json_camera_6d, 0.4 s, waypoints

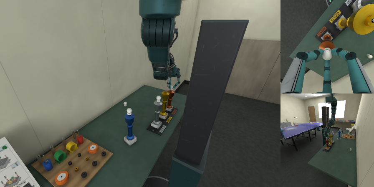R 255 -60 1082, -1 88 48, -95 -15 26, 25, tips 0 -20 153, 18 10 154, -18 10 153. Base. Camera 697, 1 -88 -47
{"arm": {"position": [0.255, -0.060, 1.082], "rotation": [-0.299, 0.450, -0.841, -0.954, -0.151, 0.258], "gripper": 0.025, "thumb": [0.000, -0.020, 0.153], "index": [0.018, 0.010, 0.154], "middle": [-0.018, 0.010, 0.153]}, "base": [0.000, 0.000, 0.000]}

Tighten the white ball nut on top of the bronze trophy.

{"arm": {"position": [0.255, -0.070, 1.076], "rotation": [-0.405, 0.428, -0.808, -0.914, -0.198, 0.354], "gripper": 0.011, "thumb": [0.000, -0.013, 0.151], "index": [0.013, 0.007, 0.152], "middle": [-0.011, 0.006, 0.151]}, "base": [0.000, 0.000, 0.000]}
